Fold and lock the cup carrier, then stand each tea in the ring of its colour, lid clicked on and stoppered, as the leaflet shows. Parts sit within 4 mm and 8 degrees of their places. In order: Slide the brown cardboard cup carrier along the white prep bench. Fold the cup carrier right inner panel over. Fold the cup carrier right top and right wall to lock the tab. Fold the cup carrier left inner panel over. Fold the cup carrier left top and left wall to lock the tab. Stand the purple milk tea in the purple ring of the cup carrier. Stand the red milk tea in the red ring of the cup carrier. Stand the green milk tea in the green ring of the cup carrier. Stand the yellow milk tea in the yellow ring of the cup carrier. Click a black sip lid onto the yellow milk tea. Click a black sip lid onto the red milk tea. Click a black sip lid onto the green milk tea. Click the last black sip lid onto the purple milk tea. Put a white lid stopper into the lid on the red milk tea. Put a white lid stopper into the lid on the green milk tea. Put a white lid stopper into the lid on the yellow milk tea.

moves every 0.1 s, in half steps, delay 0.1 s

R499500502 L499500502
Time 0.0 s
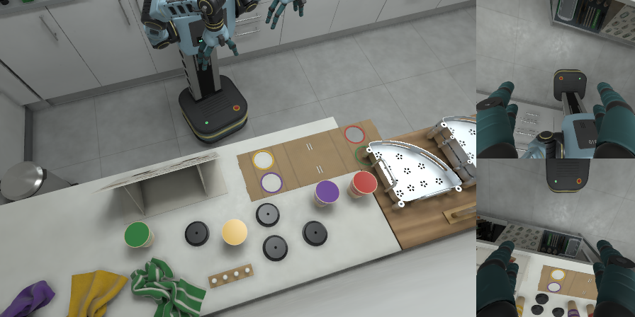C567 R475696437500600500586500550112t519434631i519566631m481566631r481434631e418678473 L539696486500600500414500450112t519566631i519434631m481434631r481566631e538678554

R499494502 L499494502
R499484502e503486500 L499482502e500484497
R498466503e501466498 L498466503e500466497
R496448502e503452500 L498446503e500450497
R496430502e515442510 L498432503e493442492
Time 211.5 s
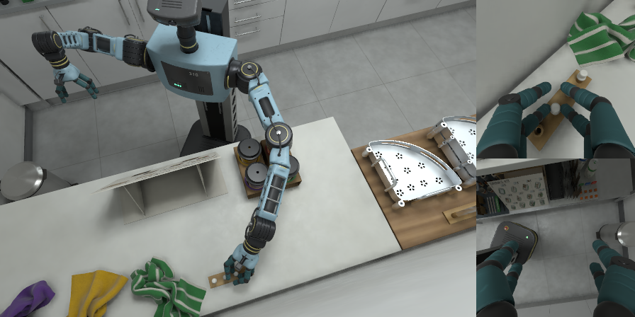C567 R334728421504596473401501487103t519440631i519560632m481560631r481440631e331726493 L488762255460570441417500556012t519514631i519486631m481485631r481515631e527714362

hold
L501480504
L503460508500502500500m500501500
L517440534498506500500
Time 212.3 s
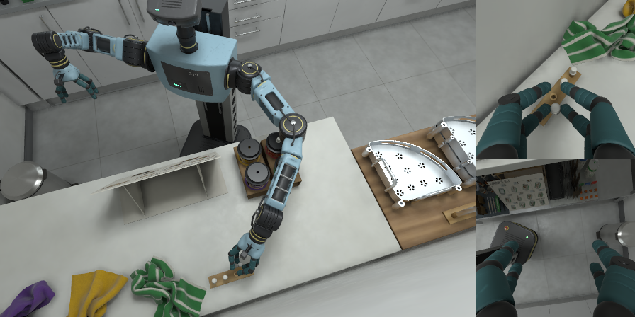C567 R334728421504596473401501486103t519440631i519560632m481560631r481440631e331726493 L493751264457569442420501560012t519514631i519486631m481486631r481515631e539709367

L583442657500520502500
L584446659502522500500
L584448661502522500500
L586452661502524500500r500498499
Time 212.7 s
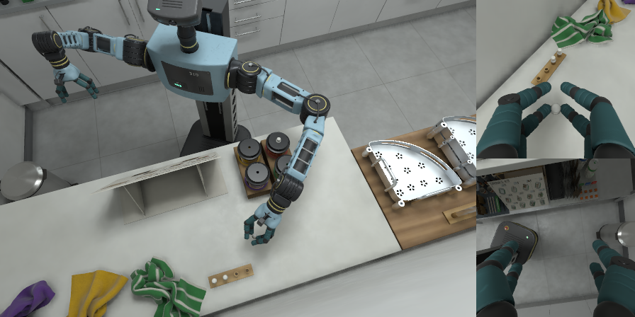C567 R335728421504596473401501486103t519440631i519560632m481560631r481440631e331726493 L506742287451569446426501567012t519514631i519486631m481486631r481515631e559709386

L586454661502524502500
L588454660502526502500m500501500e541536635
L588456660504526499500e531540631
L588458660504526499500r500498500e517546621
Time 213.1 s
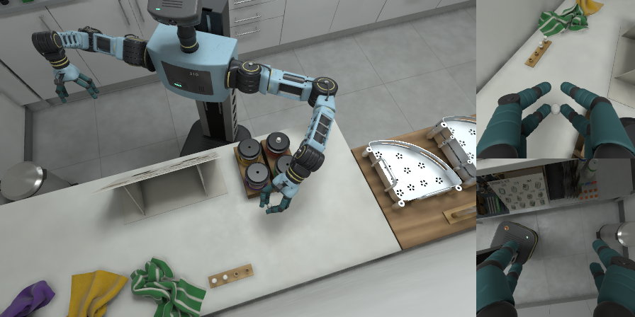C567 R335728421504596473401501486103t519440631i519560632m481560631r481440631e331726493 L519735311446569452434501575012t519514631i519486631m481486631r481514631e569713407

L586462661504528499500m500502500e506550616
L588466658502530500500
L584474651502530500500
L570488627502528500500
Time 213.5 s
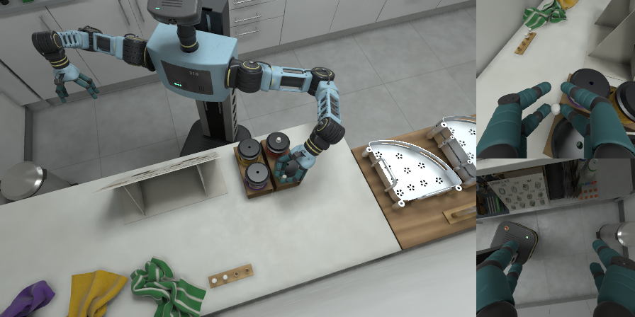C567 R335728421504596473401501487103t519440631i519560632m481560631r481440631e331726493 L533729336440569459445501583012t519514631i519486631m481486631r481514631e571720426

L554500597504524499500r500498499
L534506561504518499500
L517504532m500502499
hold
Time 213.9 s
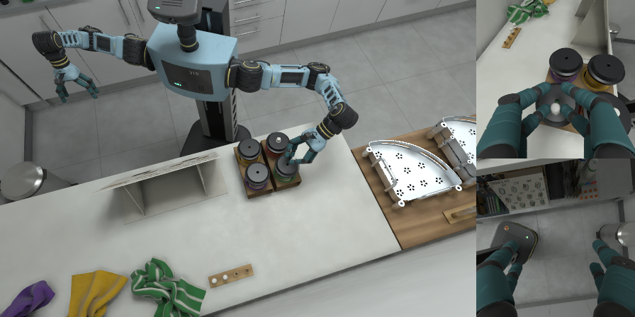C567 R335728421504596473401501487103t519440631i519560632m481560631r481440631e331726493 L541729350436569467454501589012t519514631i519486631m481486632r481514631e570724437

hold
hold
L489502496
L478506487
L469510485
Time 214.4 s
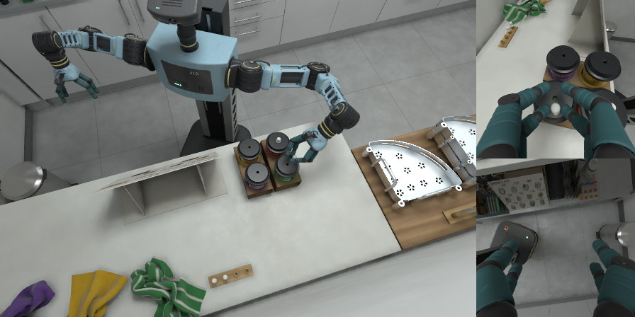C567 R335728421504596473401501487103t519440631i519560632m481560631r481440631e331726493 L541729351436570468456500590012t519514631i519486631m481486631r481514631e570724437

L471512484
L478512491m500502499
L489512496e500508498
L496512499
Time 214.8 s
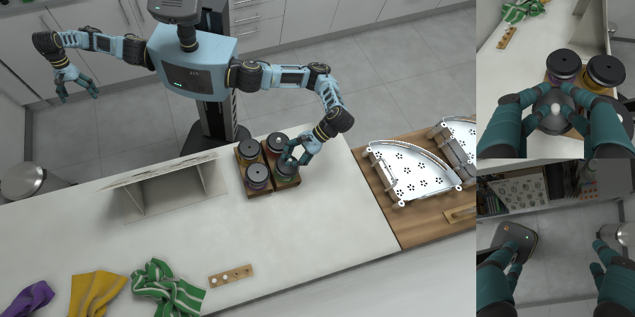C567 R335728421504596473401501487103t519440631i519560632m481560631r481440631e331726493 L537731349436570469456500590012t519514631i519486631m481486631r481514631e570723436

L498514500
L500518500
L500520500
L500516502
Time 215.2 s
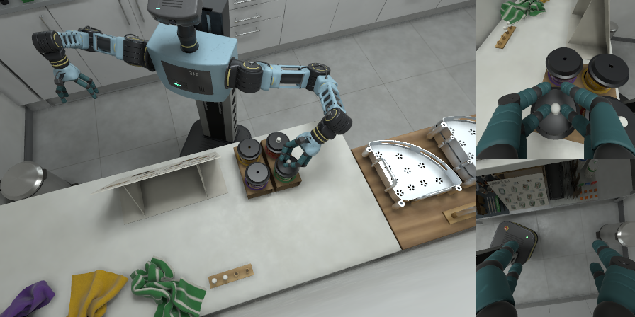C567 R335728421504596473401500486103t519440631i519560632m481560631r481440631e331726493 L536733348436570469456500590012t519514631i519486631m481486631r481514631e570725436

hold
hold
hold
L500500500
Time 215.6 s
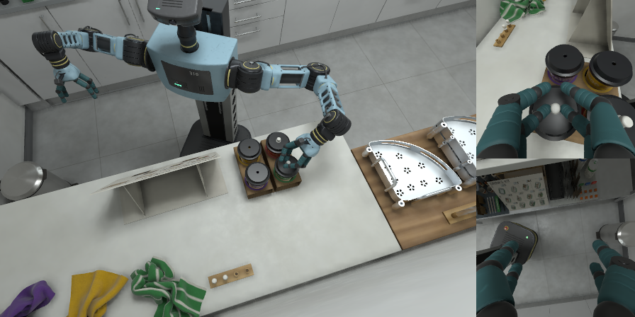C567 R335728421504596473401501487103t519440631i519560632m481560631r481440631e331726493 L536735348436570468456500590012t519514631i519486631m481486631r481514631e570725437

hold
hold
hold
Lt500508500i500492500m500494500r500507499
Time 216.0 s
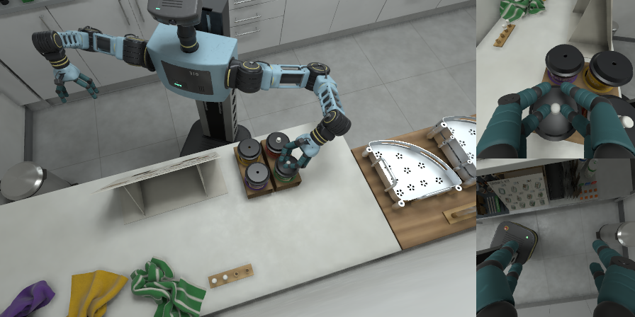C567 R335728421504596473401501487103t519440631i519560632m481560631r481440631e331726493 L536735348436570469456500590012t519514631i519486631m481486631r481514631e570725437

Lt500511500i500489500m500489500r500511499
Lm500488500r500512500
Lm500493500r500507501
hold
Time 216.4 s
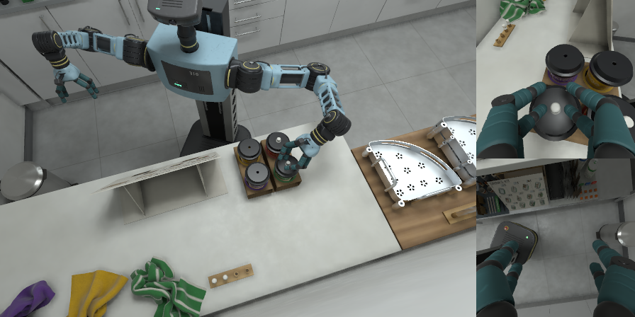C567 R335728421504596473401501487103t519440631i519560632m481560631r481440631e331726493 L536735348436570469456500590030t519524631i519477631m481478631r481523630e570725437

hold
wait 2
L500480500
L495464495500498500500
L476462465500488500500
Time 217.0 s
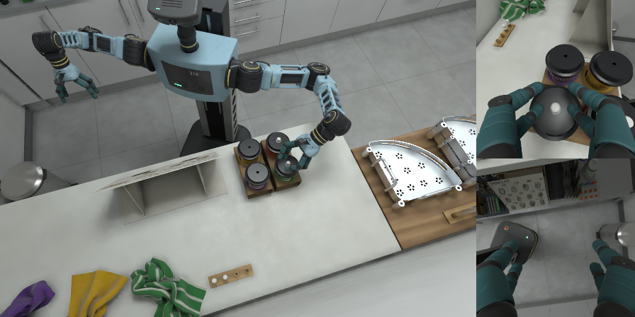C567 R335728421504596473401501487103t519440631i519560632m481560631r481440631e331726493 L536735348436570468456500590034t519525631i519475631m481475631r481526631e570725437

L455476430502478498500
L431494393502470498500
L417510369502466498500e505464404
L408522354500466498500
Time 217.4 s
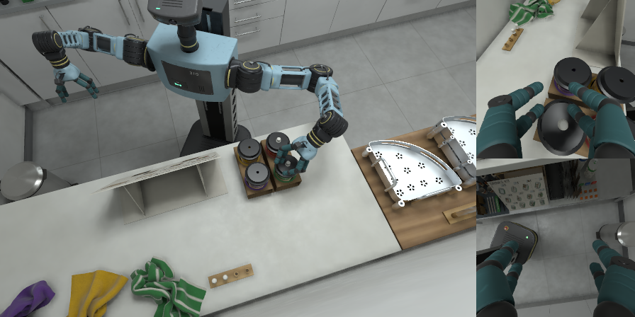C567 R335728421504596473401500487103t519440631i519560632m481560631r481440631e331726493 L531730340439571464449499586034t519525631i519475631m481475631r481526631e571721430

L403528349500466498500
L403530347498466498500
L403534347498468498500
L403536347496468501500
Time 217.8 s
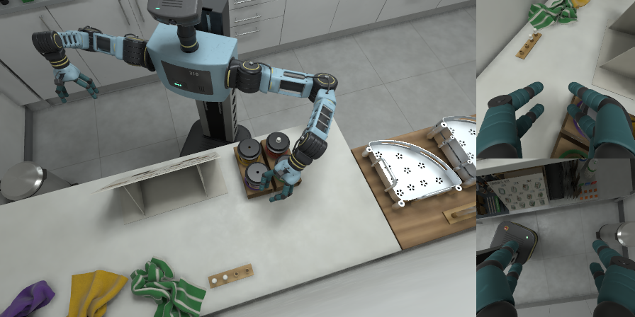C567 R335728421504596473401500487103t519440631i519560632m481560631r481440631e331726493 L517734317447572456435499576034t519525631i519475631m481475631r481526631e570714412

L403536347496470501500
L405538347496470501500
L405538347496470501500
L405540349496470501500e389480372
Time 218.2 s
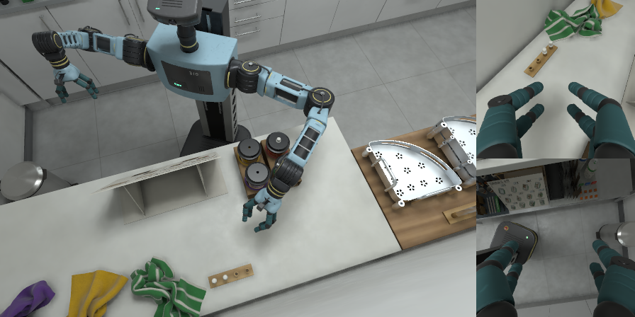C567 R335728421504596473401500487103t519440631i519560632m481560631r481440631e331726493 L503740293454572448424499565034t519525631i519475631m481475631r481526631e562708390

L407542349494470501500
L410544350492470501500
L415544357492472501500
L429544382492474499500
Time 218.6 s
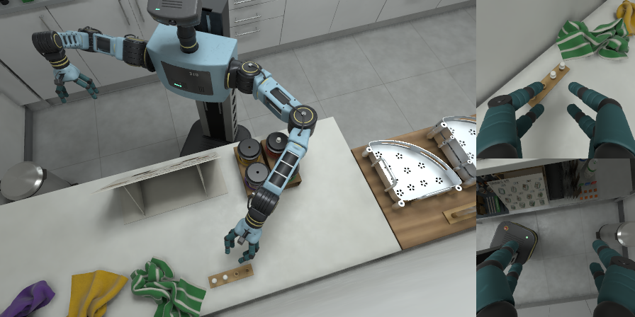C567 R334728421504596473401500487103t519440631i519560632m481560631r481440631e331726493 L489746270462572442415498553034t519525631i519475631m481475631r481526631e544706371

L448540411492476499500
L470528448
hold
hold
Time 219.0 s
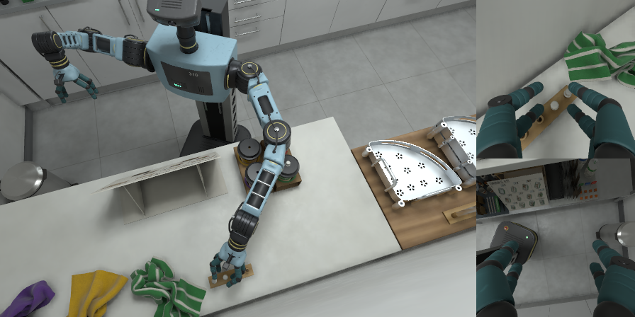C567 R334728421504596473401501487103t519440631i519560632m481560631r481440631e331726493 L479753253469570436410499543034t519525631i519475631m481475631r481526631e524709361

L500500498498498500500
hold
hold
hold
